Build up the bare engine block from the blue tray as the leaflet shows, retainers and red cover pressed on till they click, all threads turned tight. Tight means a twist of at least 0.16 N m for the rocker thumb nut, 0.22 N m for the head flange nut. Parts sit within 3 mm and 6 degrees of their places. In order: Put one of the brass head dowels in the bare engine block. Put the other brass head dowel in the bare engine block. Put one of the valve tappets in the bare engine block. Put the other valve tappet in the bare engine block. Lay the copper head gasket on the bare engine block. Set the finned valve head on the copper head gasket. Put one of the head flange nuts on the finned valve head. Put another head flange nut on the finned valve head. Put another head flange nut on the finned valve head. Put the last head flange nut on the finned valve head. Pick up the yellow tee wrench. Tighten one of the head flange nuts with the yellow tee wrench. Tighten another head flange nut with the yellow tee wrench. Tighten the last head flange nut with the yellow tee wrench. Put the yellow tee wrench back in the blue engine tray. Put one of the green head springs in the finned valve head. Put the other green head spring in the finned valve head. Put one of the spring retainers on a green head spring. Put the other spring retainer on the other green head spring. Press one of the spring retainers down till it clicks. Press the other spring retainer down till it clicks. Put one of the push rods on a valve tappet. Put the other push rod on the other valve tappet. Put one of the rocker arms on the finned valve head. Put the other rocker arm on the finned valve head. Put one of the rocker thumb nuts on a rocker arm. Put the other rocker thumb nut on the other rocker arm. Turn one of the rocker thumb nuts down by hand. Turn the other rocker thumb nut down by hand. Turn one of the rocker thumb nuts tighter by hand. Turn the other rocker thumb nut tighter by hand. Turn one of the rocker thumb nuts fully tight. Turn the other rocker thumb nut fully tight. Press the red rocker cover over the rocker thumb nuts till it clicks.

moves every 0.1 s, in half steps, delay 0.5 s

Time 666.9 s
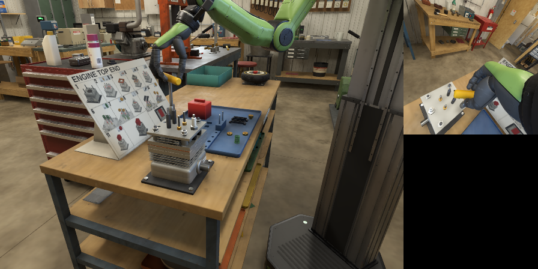C525 R480534422507598483402504483026t513525624i521563625m505568626r487575622e561512467

R503502497520472496500
R497502499519482486500
R494502500516490478500
R492502501517494474500
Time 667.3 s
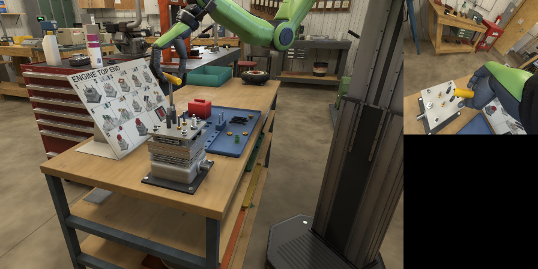C525 R480534422506600492405503469027t515525624i521567625m504568625r487569622e560511466

R494502502517496474500i500501500
R494502502515496474500
R496502501515496474500
R494502502515494474500
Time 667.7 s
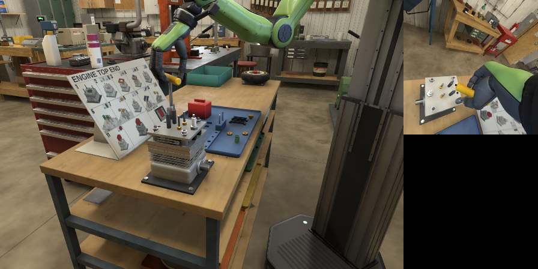C525 R481535422509599507413512453027t515525624i521567625m504568625r487568622e557508464

R494502502513494475500
R494502502512496477500
R494502502510496480500
R497502503507496483500
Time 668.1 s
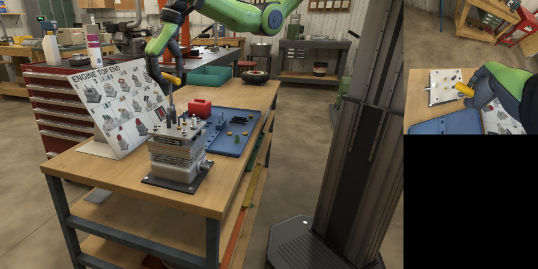C525 R480536423527594520419534452027t515525624i521568625m504568625r487568622e548498459

R501500502
R502500499501500497500
hold
R500500500
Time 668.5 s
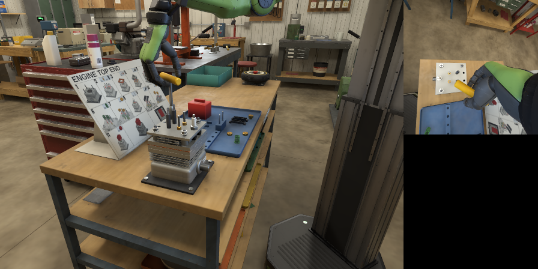C525 R479536423543585530429553454027t515525624i521568625m504568625r487568622e539484455

hold
hold
Rt500502500m500498500r500497500
R499500503t500504500i500497500m500495500r500494500
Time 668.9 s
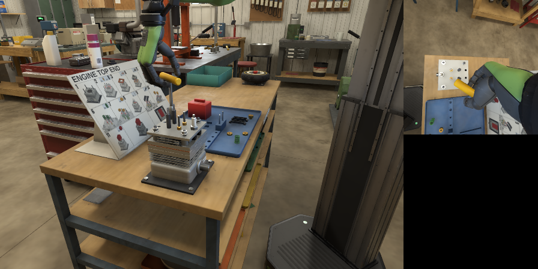C525 R479536424549580534434560455027t515525624i521568625m504568625r487568622e534473453

Rr500494500
Rt500504500m500495500r500496500
Rt500503500i500497500m500496500
Rt500503500i500497501
Rt500499500m499500500
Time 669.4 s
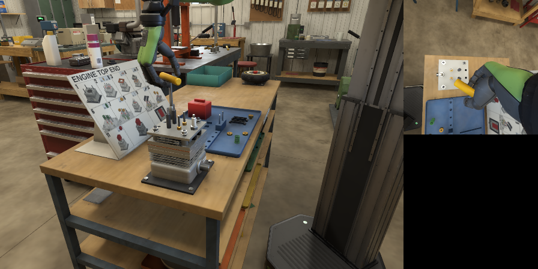C525 R479536424549580534434560455027t515526624i521568625m504568625r487568622e534473453

Rt500501500i500501500m500499499r500499499
Rt501511497i499496498m500496498r500497499
Rt502520493i499491496m500493497
Rt502518494i500492497r501497499
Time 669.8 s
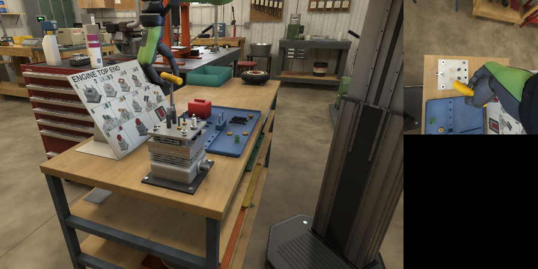C525 R479536424549580534434560455018t515530624i521564625m504562626r487562622e534473453

Rt502518494i500491498r501496499
Rt502521493i500489497m501491497
R504498501499492503500t502523492i499488496
R507498502497486505500m501491497r500495498
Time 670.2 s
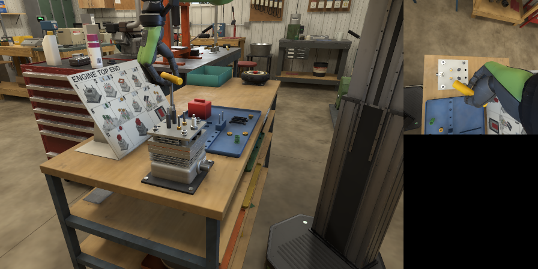C525 R479536424549580534434560455016t515531624i521562625m504562625r487561622e534473453

R501500497499486503500
R497500497503490495500t501521492
R497498499501498497500t500521492i500489496r501497499
R502496499499506503500t499520493m500492497r501498500
R503498501500510500500t499519493i500490496
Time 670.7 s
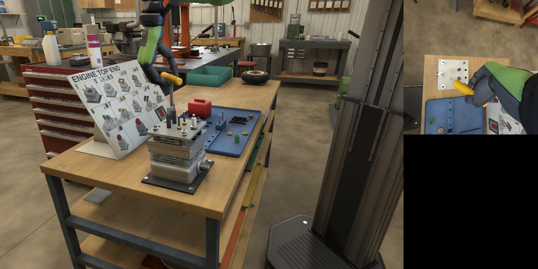C525 R479536424548580535435560453014t516533624i521562625m504562625r488561622e535475453

R500494500501510497500i499490497
R498492501t499518494r500497499
R499490498t499517494
R500486500t500516495i500490497
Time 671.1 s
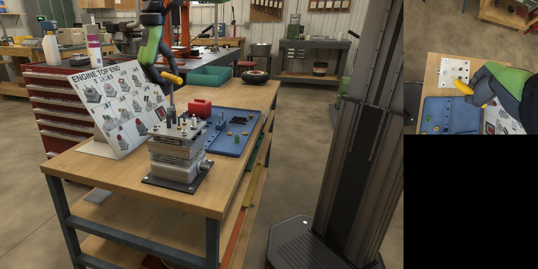C525 R479535424546580539438560449014t517533624i521562625m504561626r487560621e534473453

R502486499t499515495i500491497m501492496
R503488501t499514495
Rt499514496m501493497
Rt499515495
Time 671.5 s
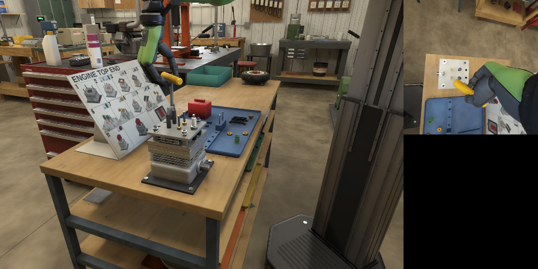C525 R479536424548580536436560453014t515533624i521563625m503562626r488561622e534473453

Rt499517494i500491497
Rt499518494
Rm500492497
hold
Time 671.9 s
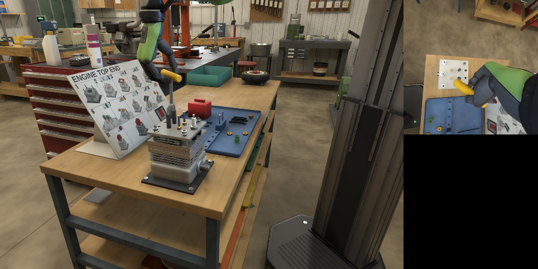C525 R479533424548580536436560452014t515532624i521562625m504561626r488560622e534473453

R500498500
hold
Rt499515495i499492498m501493497
Rt498512496i499494498m501494497r500498499
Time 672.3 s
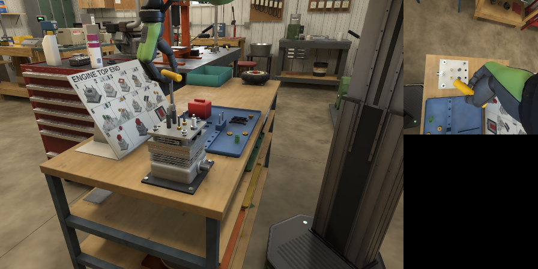C525 R479534424548580536436560453014t515532624i521562625m504561626r488560622e534474453

R500490500t498511496i500495498
R502482499500496500500
R502480499500476500500t498513496i500494498
R503482497500452500500t499516495i499492498m501493497
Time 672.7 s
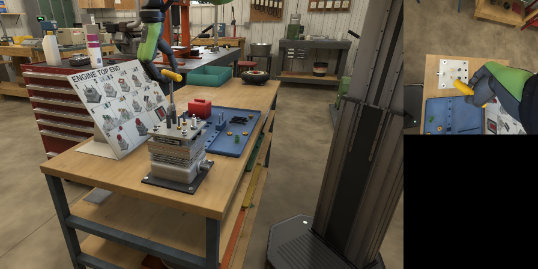C525 R479534424548580536436560453014t515532624i521562625m503561626r488560622e534473453

R505480496498422501500t499519493i499491497m501492496
R508480498497398499500t499522492i500489496m500491496r500497499
R511482501499388498500t500523492i500488496
R509482503497386499500
